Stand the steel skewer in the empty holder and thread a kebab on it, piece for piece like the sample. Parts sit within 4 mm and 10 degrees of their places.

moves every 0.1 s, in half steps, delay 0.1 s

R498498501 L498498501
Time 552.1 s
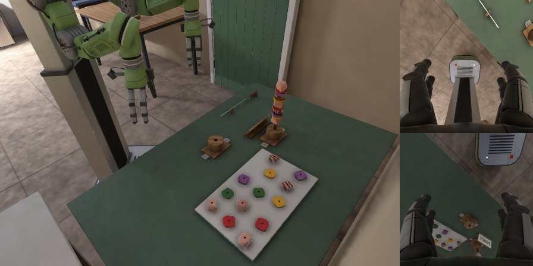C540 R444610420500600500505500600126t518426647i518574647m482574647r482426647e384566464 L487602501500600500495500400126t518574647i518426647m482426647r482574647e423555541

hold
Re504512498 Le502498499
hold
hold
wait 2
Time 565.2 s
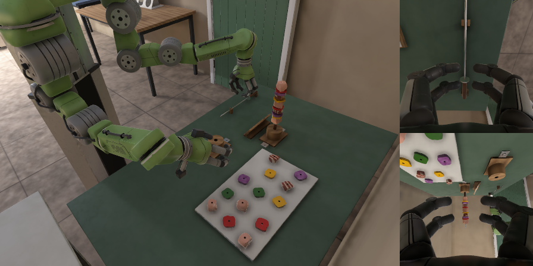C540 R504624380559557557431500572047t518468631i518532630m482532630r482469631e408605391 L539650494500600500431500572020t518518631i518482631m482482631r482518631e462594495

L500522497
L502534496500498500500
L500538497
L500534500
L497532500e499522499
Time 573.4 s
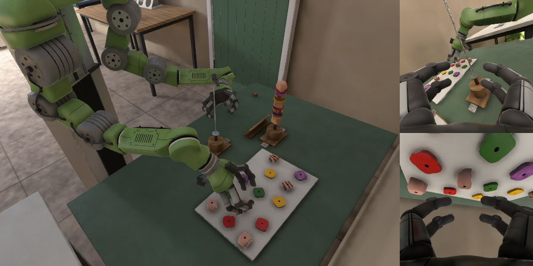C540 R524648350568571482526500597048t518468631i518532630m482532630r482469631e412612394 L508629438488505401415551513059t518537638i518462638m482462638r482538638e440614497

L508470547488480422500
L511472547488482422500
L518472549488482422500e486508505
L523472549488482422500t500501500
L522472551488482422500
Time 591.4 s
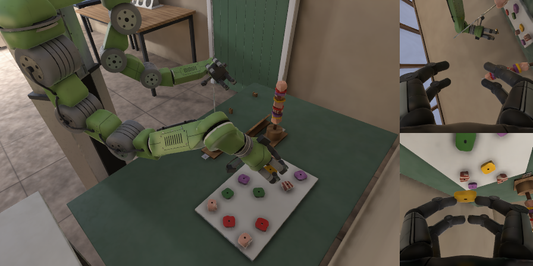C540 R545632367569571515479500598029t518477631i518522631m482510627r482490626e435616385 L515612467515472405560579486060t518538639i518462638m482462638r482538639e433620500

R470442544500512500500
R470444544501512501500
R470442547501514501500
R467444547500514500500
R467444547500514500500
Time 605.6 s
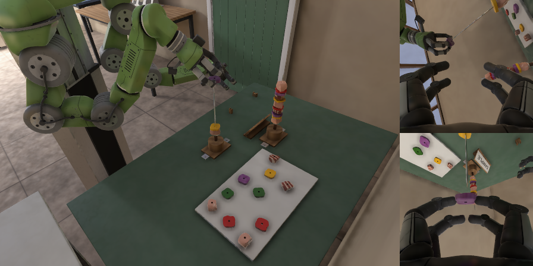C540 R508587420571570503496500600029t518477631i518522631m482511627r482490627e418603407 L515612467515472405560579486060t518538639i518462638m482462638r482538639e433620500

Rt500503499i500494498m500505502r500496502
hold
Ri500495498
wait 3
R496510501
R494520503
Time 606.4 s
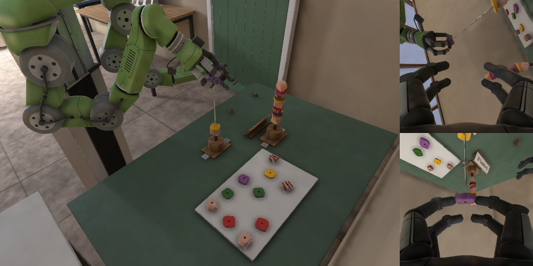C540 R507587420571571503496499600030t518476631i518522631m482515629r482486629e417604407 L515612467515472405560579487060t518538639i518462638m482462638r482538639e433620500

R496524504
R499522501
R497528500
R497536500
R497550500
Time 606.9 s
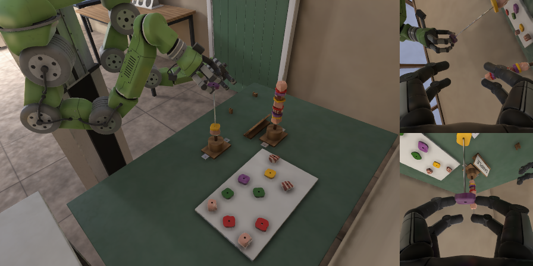C540 R507593421571571503496499600030t518476631i518522631m482515629r482486629e415608406 L515612467515472405560579487060t518538639i518462638m482462638r482538639e433620500

R499560499
R497568497
R497570500
R497572500
R497570500
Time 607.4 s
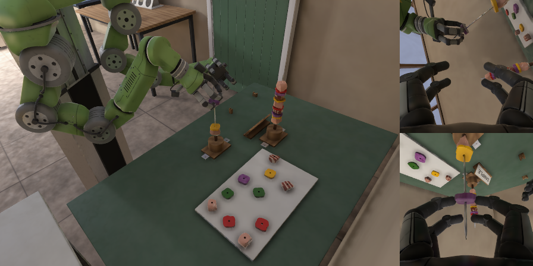C540 R507609420571571503496499600030t518476631i518522631m482515629r482486629e407616404 L515612467515472405560579487060t518538639i518462638m482462638r482538639e433620500

R497570500
R497566500
R497558500
R497544500
R497532500
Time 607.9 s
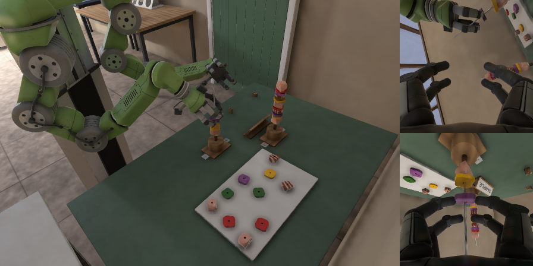C540 R507627421571571503496499600030t518476631i518522631m482515629r482486629e399623402 L515612467515472405560579487060t518538639i518462638m482462638r482538639e433620500

R497522500
R497512500
hold
hold
hold
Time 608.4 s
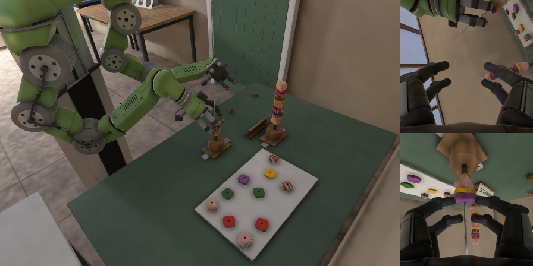C540 R507632421571571503496499600030t518476631i518522631m482515629r482486629e397624402 L515612467515472405560579487060t518538639i518462638m482462638r482538639e433620500

Rt500502499i500497499
Rt500500499i500499500
Rt500499500i500501500m500501500r500499500
Rt500498500i500502500m500502500r500498500
Rt500498500i500502500m500503500r500497500
Rt500497500i500503500m500504500r500496500
Rt500494500i500508500m500511501r500488501
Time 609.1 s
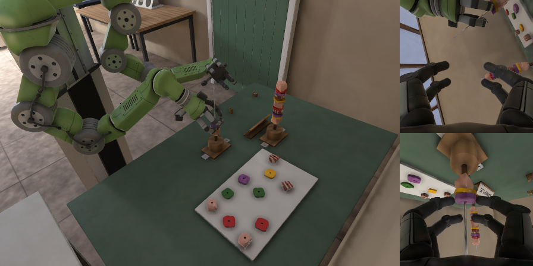C540 R507632421571571503496499600035t518474631i518524631m482517629r482485629e397624402 L515612467515472405560579487060t518538639i518462638m482462638r482538639e433620500

Ri500508500m500513501r500486501
Rt500497499i500505499r500488501
hold
R486496494499500501500
R467490487498498504500
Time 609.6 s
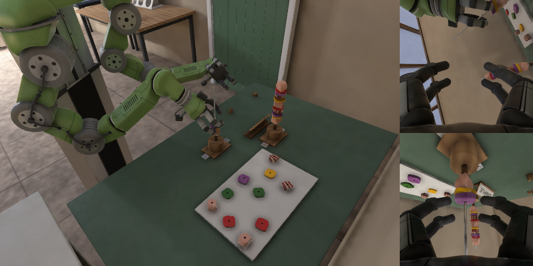C540 R507632421571571503496499600047t518468630i518531631m482530630r482470630e397624402 L515612467515472405560579487060t518538639i518462638m482462638r482538639e433620500

R448484466500494508500
R436480436499492511500
R462482408499494511500
R513494393500498508500
R564506393
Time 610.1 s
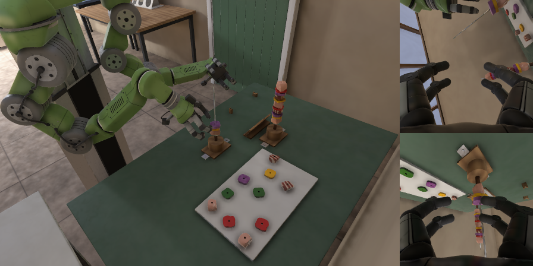C540 R496628406565576506492500600047t518468630i518531631m482531630r482469630e392621401 L514611467515472405560579487060t518538639i518462638m482462638r482538639e433620500

R598516408500504500500
R611522423499504496500
R618524433497502494500
R619524440499500493500
R620524445500498492500
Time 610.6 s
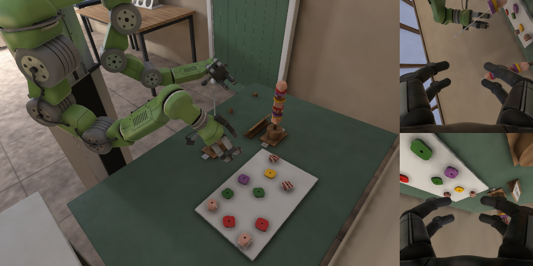C540 R520633386565576505493500600048t518468630i518531631m482531630r482469630e412621397 L515612467515472405560579487060t518538639i518462638m482462638r482538639e433620500

R620528447500496492500
R620530447499496493500
R608534453499496493500
R591536460499496493500
R566536472
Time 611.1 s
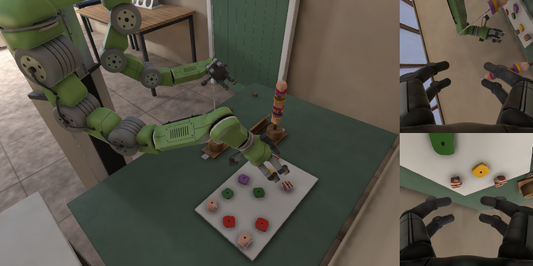C540 R551641372568573509488499599048t518468630i518531631m482531630r482469630e437615388 L515612467515472405560579487060t518538639i518462638m482462638r482538639e433620500

R539530483499498496500
R519522494
hold
hold
R499498501
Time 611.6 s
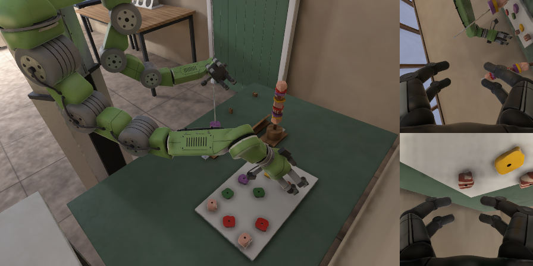C540 R562648368569571510486500599048t518468630i518531631m482531630r482469630e445613385 L515612467515472405560579487060t518538639i518462638m482462638r482538639e433620500

hold
hold
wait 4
R500512500t500501501i500499500m500499500r500501500
R500526500t500503500i500495499m500495499r500505499
R500534500t500500501i500499500m500499500r500501500
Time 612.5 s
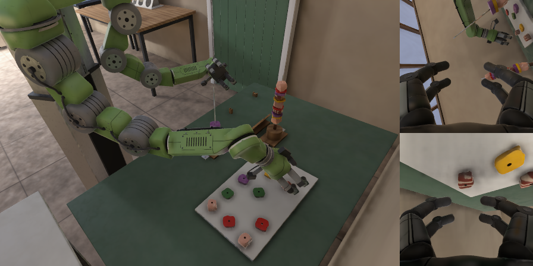C540 R562649368570571510486500599047t518468630i518531631m482531630r482469630e445613385 L515612467515472405560579487060t518538639i518462638m482462638r482538639e433620500

R499534501t500502499i500496499m500496499r500504499
R497530500t500501500i500501501m500501501r500499501
R497524500
R497514500
Ri500501500
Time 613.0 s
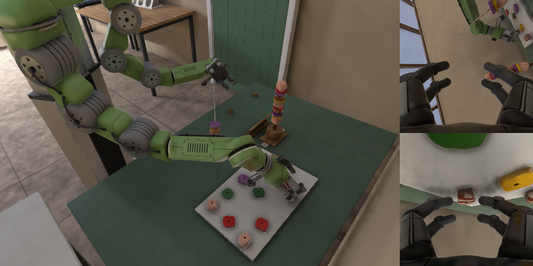C540 R562657368570571510486500599042t518471631i518529631m482528630r482472630e445615385 L515612467515472405560579487060t518538639i518462638m482462638r482538639e433620500

hold
hold
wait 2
R499496501
hold
hold
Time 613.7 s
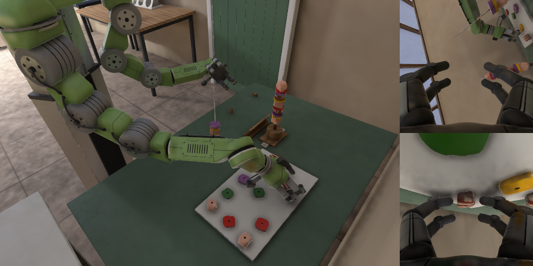C540 R562658368570571510486500599043t518471631i518530631m482529631r482471631e445615386 L515612467515472405560579487060t518538639i518462638m482462638r482538639e433620500

hold
Rt500506500i500494500m500494500r500506500
Rt500512500i500489500m500489500r500511500
Rt500512500i500488500m500488500r500512500
Rt500508500i500488500m500488500r500512500
Rt500493500i500500499m500495500r500505500
Rm500495500r500505500
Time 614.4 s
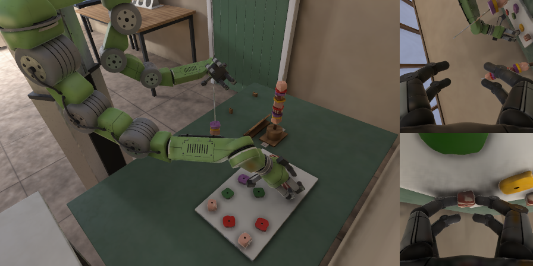C540 R562658368570571510486500599025t518481632i518521632m482517631r482483631e445615386 L515612467515472405560579487060t518538639i518462638m482462638r482538639e433620500

Rt500498498i500496497m500498498r500502498
Rt500506498i500490497m500494497r500506497
R499490501t500507498i500489497m500494497r500506497
R499474501t500503500i500500501m500500501r500500501
R493450507t500505499i500498498m500499500r500501500
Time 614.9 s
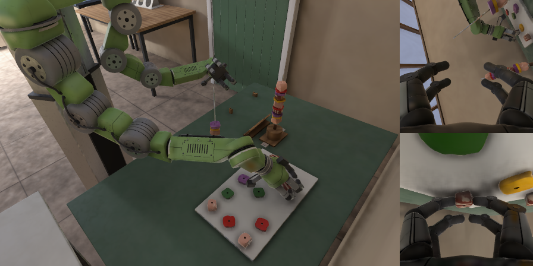C540 R562658368570571510486500599024t518477630i518518630m482510628r482490629e445615386 L515612467515472405560579487060t518538639i518462638m482462638r482538639e433620500

R482428516500498500500t500506498i500495497m500498499r500502499
R472412526
R463402537500496500500t500506499i500491497m500496499r500504499
R455402546500494500500t500506499
R451406550500494503500
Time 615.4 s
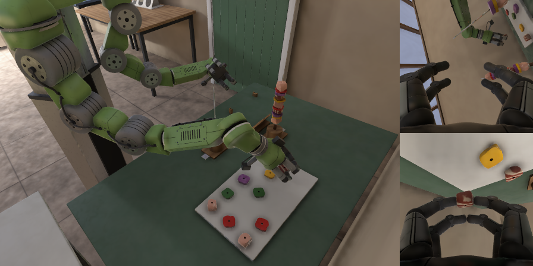C540 R556636375570571511485500599023t518480631i518519631m482507628r482493628e440613389 L515612467515472405560579486060t518538639i518462638m482462638r482538639e433620500

R448408553500494503500i500492496
R448410556500492503500
R446414557501492501500
R442416558501492501500
R439420558501492501500
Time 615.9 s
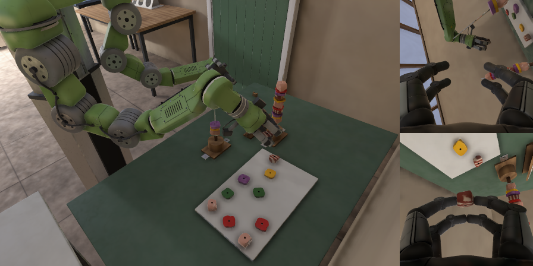C540 R544616387569571514480500598023t518480631i518519631m482507628r482493628e435610393 L515612467515472405560579486060t518538639i518462638m482462638r482538639e433620500

R436422561500492503500
R435426565500492503500
R432428568500492500500e482480522
R429434568500490500500e481486518
R427440569501490501500e484486518
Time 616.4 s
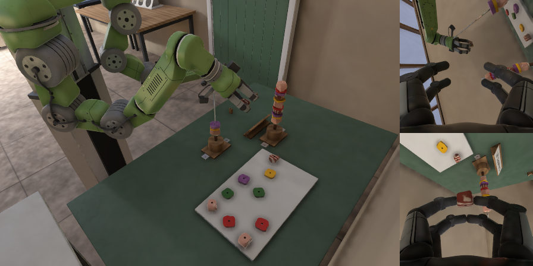C540 R527596403568571517475501597023t518480631i518519631m482507628r482493628e429605398 L515612467515472405560579486060t518538639i518462638m482462638r482538639e433620500

R429450568501490501500e482488519
R435462562501490501500e482494519
R447478551501492501500e484502515
R462496535501494501500e487508509 Le500502500
R478506520
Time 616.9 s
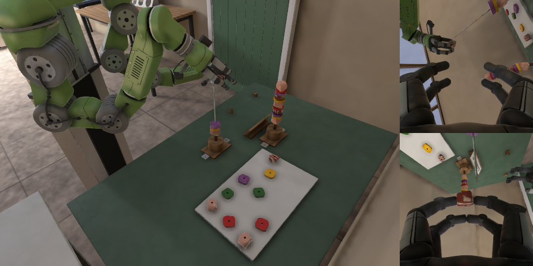C540 R511585419567571523468500595023t518480631i518519631m482507628r482493628e424604403 L515612467515472405560579486060t518538639i518462638m482462638r482538639e433621500

hold
hold
R497500500
hold
hold
hold
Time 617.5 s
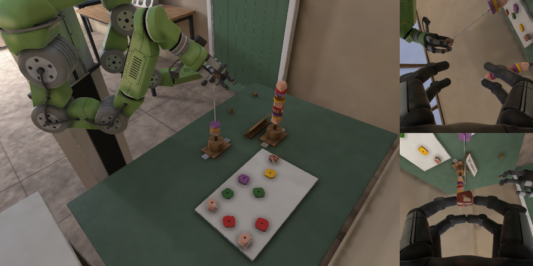C540 R508586422566571524466500594023t518480631i518519631m482507628r482493628e423605403 L515612467515472405560579487060t518538639i518462638m482462638r482538639e433620500

hold
R496508501 Le503488500
R494520503
R494524503
R496526501
R497534500
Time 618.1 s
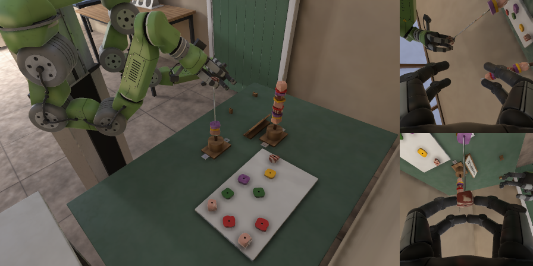C540 R507589422566571524466500594023t518480631i518519631m482507628r482493628e421607403 L515612467515472405560579486060t518538639i518462638m482462638r482538639e433619500

R499546499
R499570499
R497590500
R497602500
R497602500
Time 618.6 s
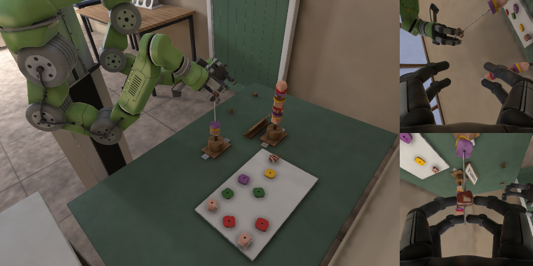C540 R508605422566571524466500594023t518480631i518519631m482507628r482493628e414617403 L515612467515472405560579487060t518538639i518462638m482462638r482538639e433619500

R496594498
R497578500
R497556500
R497534500
R497514500
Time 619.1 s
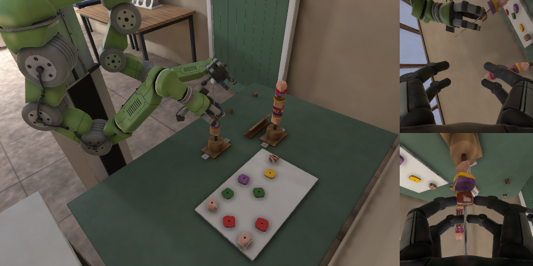C540 R507627422566571524466500594023t518480631i518519631m482507628r482493628e403627402 L515612467515472405560579487060t518538639i518462638m482462638r482538639e433619500

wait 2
Rt500504498i500494497
Rt500501499i500498499m500499500r500501500
Rt500499500i500501500m500501500r500499500
Rt500499500i500501500m500502500r500498500
Rt500498500i500502500m500502500r500498500
Rt500498500i500502500m500503500r500497500
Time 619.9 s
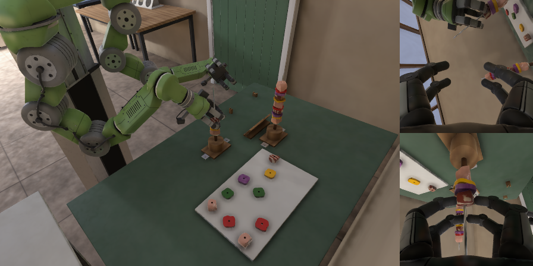C540 R507629422566571524466500594026t518479631i518521631m482508628r482492629e402627402 L515612467515472405560579487060t518538639i518462638m482462638r482538639e433619500

Rt500494500i500505499m500508500r500492500
Rt500491500i500510499m500517501r500483501
R499500499t500490501i500512504m500520502r500480502
Rt500495499i500508502
Rt500499499i500503500m500509501r500491501
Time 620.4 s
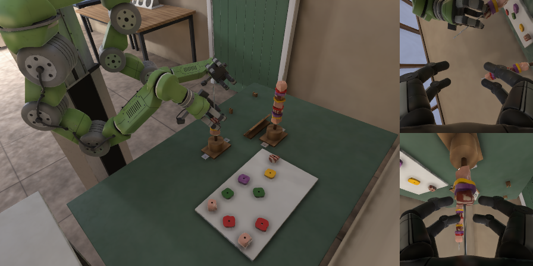C540 R507629422566571524466500594045t518469632i518530631m482522630r482478630e402627402 L515612467515472405560579487060t518538639i518462638m482462638r482538639e433619500

R497498500i500499497
R493498498
R478496488499504501500
R459494473498512504500
R445496442498528507500
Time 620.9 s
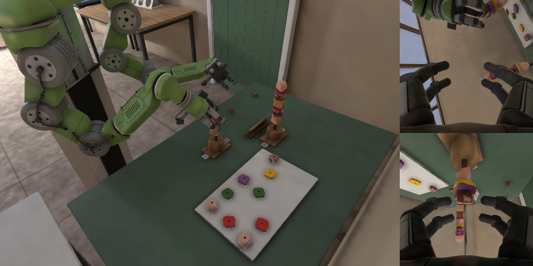C540 R506629421566571523467500594048t518468631i518532631m482531630r482469631e401627402 L515612467515472405560579487060t518538639i518462638m482462638r482538639e433619500

R442498415498546507500
R462502399498560507500
R488506395500568506500
R509510394500570503500
R520514395499572501500
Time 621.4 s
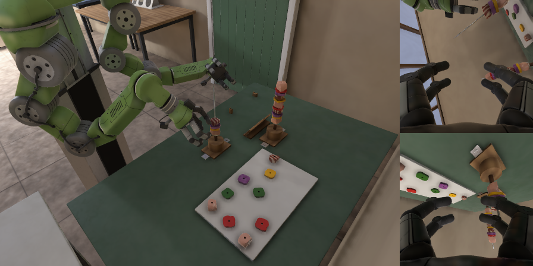C540 R496629399566575495508499600048t518468631i518532630m482531630r482469631e392626401 L514611467515472405560579487060t518538639i518462638m482462638r482538639e433619500

R523516395497572500500
R523516398497572497500
R523516398497572497500
R523518398496572498500
R522520399494570497500
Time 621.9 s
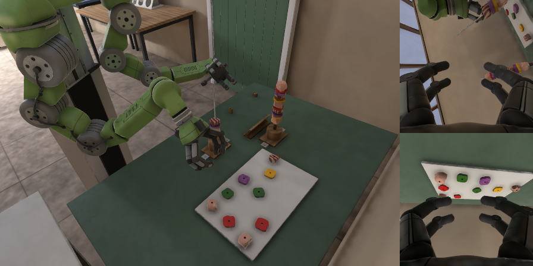C540 R502634369547575454570500572048t518468631i518532630m482531630r482469631e408625401 L515612467515472405560579487060t518538639i518462638m482462638r482538639e433619500

R520522400494570497500
R517524403494570497500
R517526406494570497500
R515534416494562497500
R513536431494550500500
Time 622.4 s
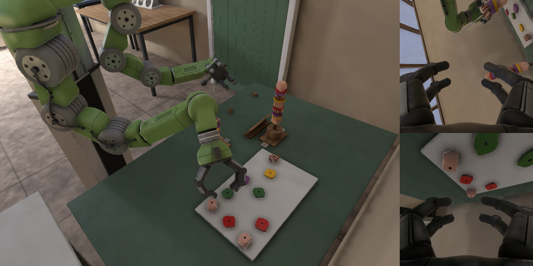C540 R507641343512572432598500518048t518468631i518532630m482531630r482469631e429620396 L515612467515472405560579487060t518538639i518462638m482462638r482538639e433619500

R508536455497534500500
R504530475499520499500
R499518490499508499500
R497504497
hold
